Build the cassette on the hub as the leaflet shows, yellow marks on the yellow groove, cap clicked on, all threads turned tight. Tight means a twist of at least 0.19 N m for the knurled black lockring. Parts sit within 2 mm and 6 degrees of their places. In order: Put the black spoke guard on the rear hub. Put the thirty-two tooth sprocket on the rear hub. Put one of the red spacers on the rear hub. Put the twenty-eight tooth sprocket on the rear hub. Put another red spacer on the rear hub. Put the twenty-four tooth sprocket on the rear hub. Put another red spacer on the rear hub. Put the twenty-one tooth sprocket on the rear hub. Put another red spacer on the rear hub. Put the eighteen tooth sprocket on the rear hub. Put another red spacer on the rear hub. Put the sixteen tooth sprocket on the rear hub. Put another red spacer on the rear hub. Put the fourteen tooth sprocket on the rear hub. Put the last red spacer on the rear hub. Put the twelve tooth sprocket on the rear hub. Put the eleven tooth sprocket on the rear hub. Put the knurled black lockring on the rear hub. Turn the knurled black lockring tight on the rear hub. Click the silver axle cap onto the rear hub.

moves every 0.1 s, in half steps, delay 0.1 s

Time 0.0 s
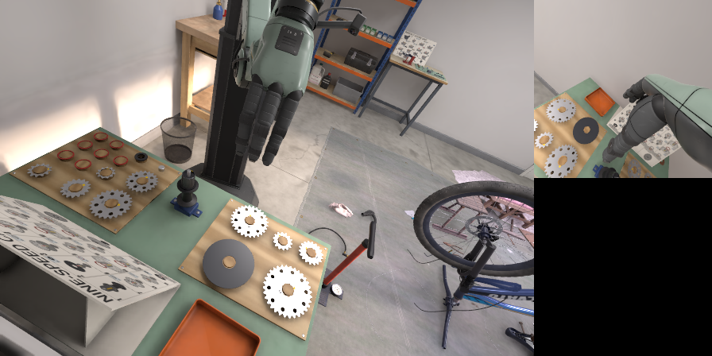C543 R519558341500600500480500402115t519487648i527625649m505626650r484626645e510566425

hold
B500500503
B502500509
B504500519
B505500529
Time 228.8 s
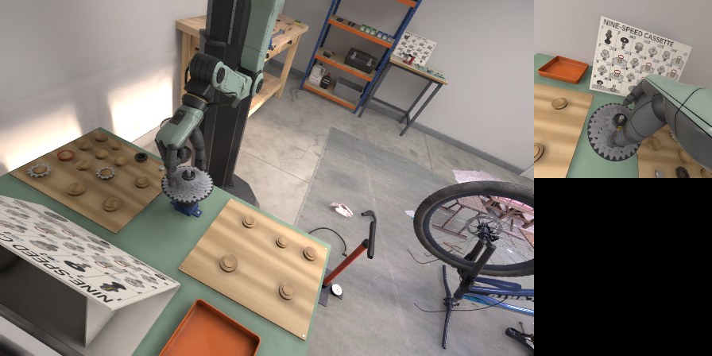C543 R480620368525595481438500422068t519498650i519617651m508552587r487548578e510599480

Rt500488497m500500503r500500502
hold
hold
R489490503t500505501i500497501
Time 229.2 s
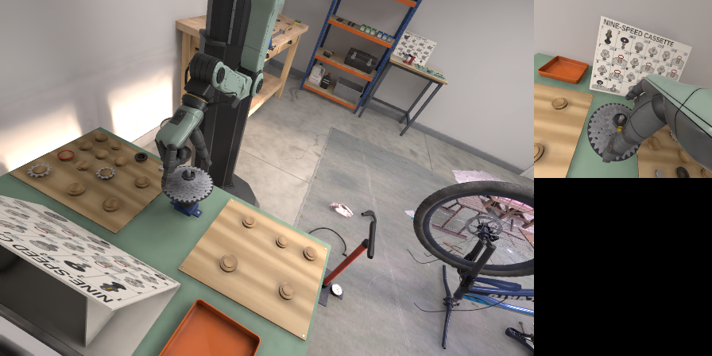C543 R480620368525595481438500422082t520487648i520625649m508552590r487548580e510599480

R473484507t500509501i500493501
R446498516499500502500t500511501i500490501
R421518524501500504500t500511500i500490500
R410528527t500510500i500490500
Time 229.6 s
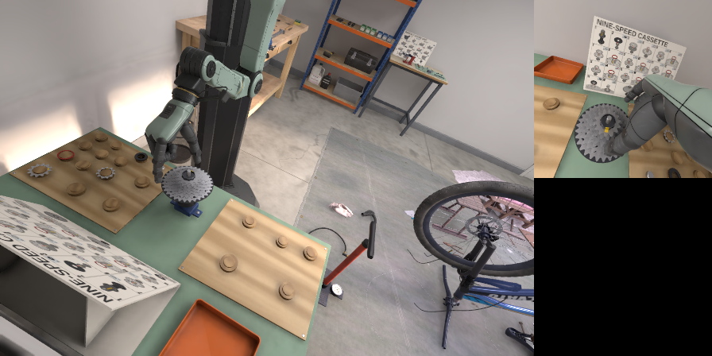C543 R468620372524595481438499421065t520499649i520614650m508552590r487548580e509599479

R410528527501500502500t500511500i500490500
R411528529503500503500t500509499i500489498
R411530529503502505500t500510493i500489492
R410530527t501511485i501490487
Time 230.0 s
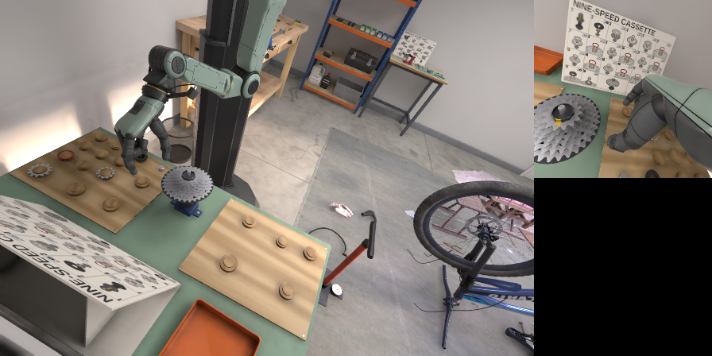C543 R451626377523596482438500421048t520510648i520601649m508552590r487548580e506599477

R410530527501500504500t502510483i502491483
R410528527503500505500t501505489i502492488
R411528529t501504493i501497494
R411528527503500505500t500505497i499501501
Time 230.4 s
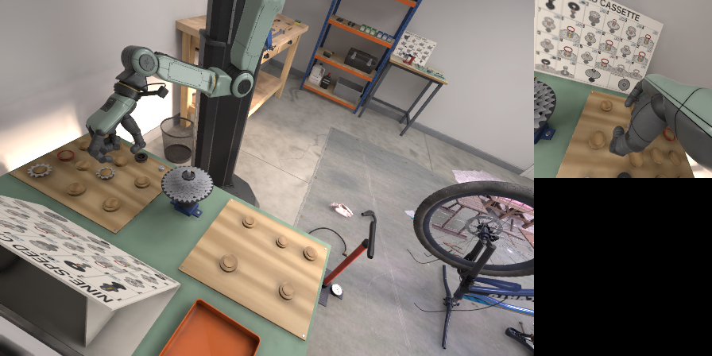C543 R428633384521596483438499421030t522522631i522588631m508552590r487548580e497597472

R410528527t501510496i500497501m500500498r500500498
R410528527501502504500t500501499i500498499m499500500r500500501
R411528527501502504500t500499502i501498499m499500500r500500501
R411528527503500505500t501507499i502490496m500500498r500500498
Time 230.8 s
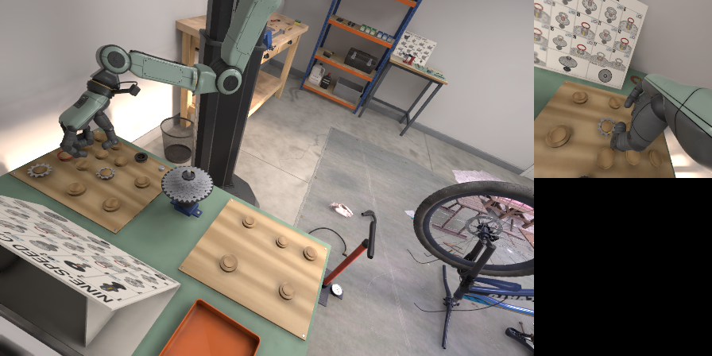C543 R410639389519597484438499421023t522528628i522587631m508552589r487548579e489596470

R411528527503500505500t500499500i500500499m501500500r500500499
R413530528i499502500r500500501
R420530526501500504500m500500502r500500502
R443532517
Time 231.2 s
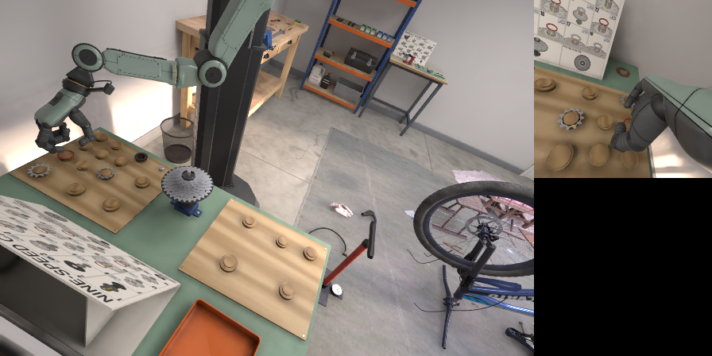C543 R388647396517597485439498421024t522526629i522587630m508552589r487548580e472590466

R471532508
R489520503501502502500
hold
hold
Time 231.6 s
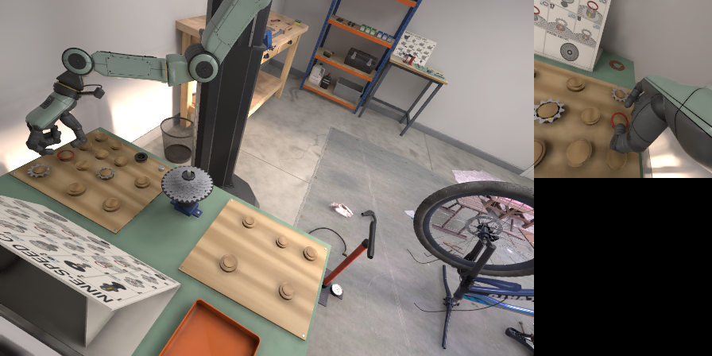C543 R384651397516598485439498421025t522526629i522587630m508552590r487548580e468588466

R502514501
R502526501502500501500
R502526501
R500518500
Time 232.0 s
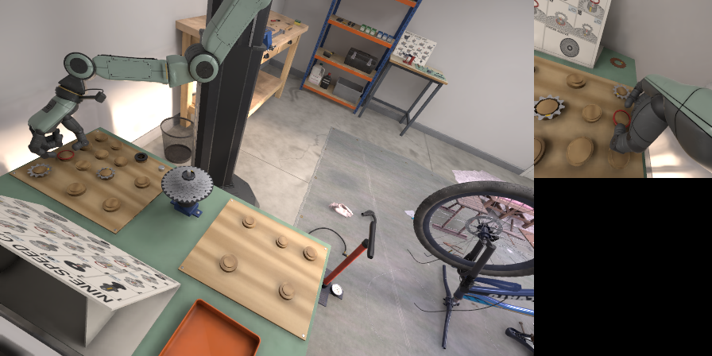C543 R384655397515598486439499421025t522526629i522587630m508552590r487548580e468588465

R500510500
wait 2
Rt500502500i500498500
Rt500505500i500495500
hold
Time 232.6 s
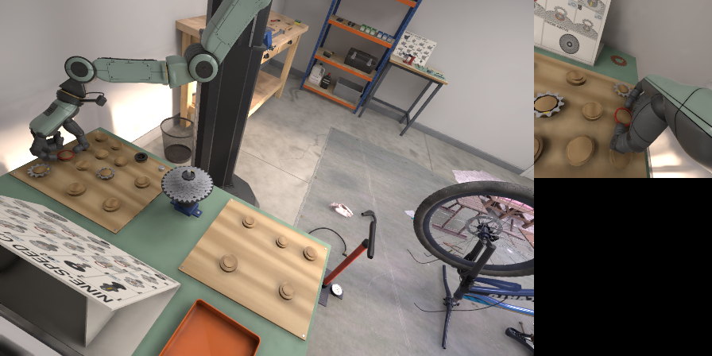C543 R384657397515598486438499421024t522526629i522586630m508552590r487548580e468588465

Rt500504500i501495500
Rt500498500i500499500
Rt500500499i500498499m500500498r500500498
Rm500499496r500500496
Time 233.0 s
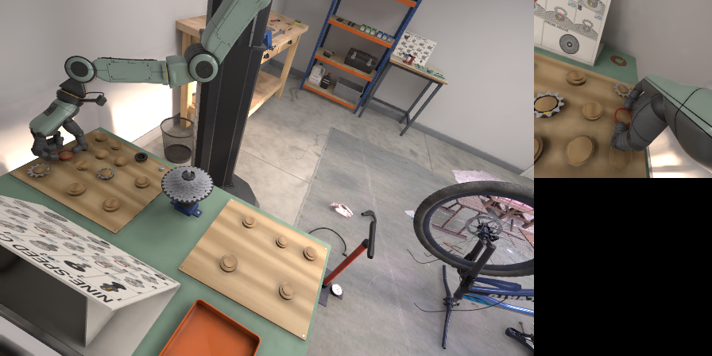C543 R384656397515598486438498421020t522528629i523583630m508552590r487548580e468588465

Rt500502499i500498499
Rm500500496r500500496
Ri500497500m500500497r500500497
Rt500501500i500497500m500500497r500501497
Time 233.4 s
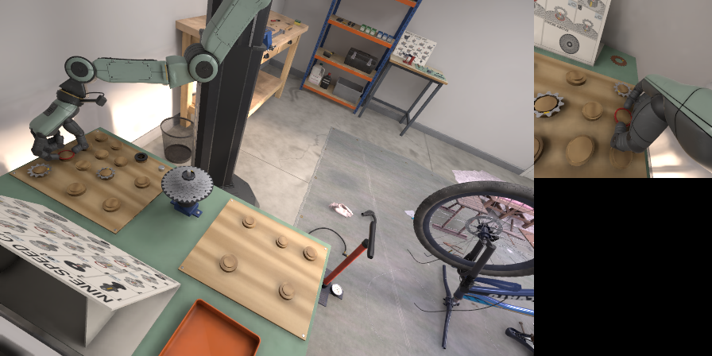C543 R384657397515598486438499421019t522529628i523583630m508552585r487548576e468588465

Rm500501498
hold
R502500501
R502492501
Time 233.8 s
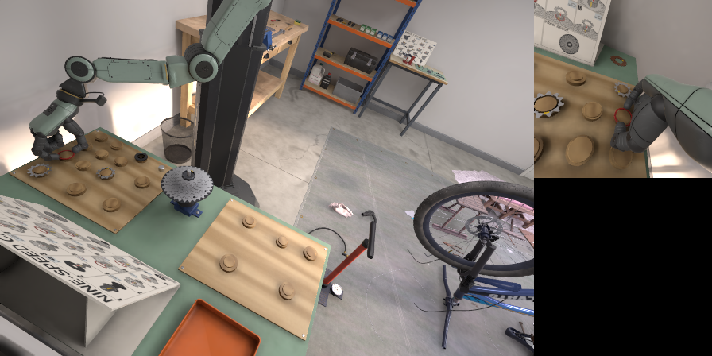C543 R384656397515598486438498421020t522529629i523582631m508553582r487549573e468588465

R500480500
R500472500
R500472500
R500484500
